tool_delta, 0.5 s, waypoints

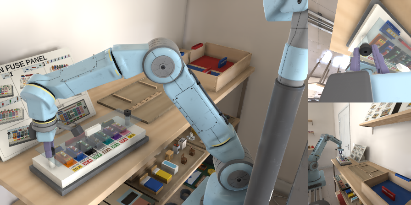R -276 565 731, 0 100 0, -10 0 99, 26. Base. Camera 677, 2 47 88, 100 -5 0

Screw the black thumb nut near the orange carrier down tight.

R511508500500500627474
